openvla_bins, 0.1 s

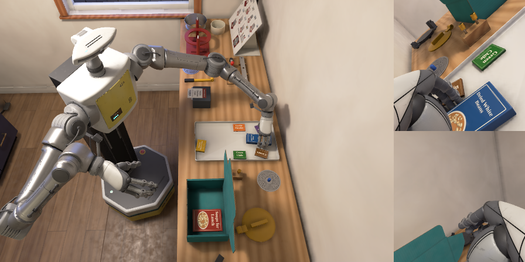R -176 150 935, 71 6 70, 52 62 -58, 104, tips 9 -10 133, 25 112 135, 7 113 135, -11 113 131. L 359 42 1546, 3 56 83, 10 -82 56, 71, tips 11 -7 134, 25 -94 135, 6 -95 136, -11 -95 131. Base. Camera 2194, 0 -55 -83

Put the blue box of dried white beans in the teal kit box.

128 128 128 128 128 128 255 128 128 128 128 128 128 128 128 128 128 128 128 128 128 128 128 128 128 175 128 128 128 128 128 128 128 128 128 128 128 128 128 128 128
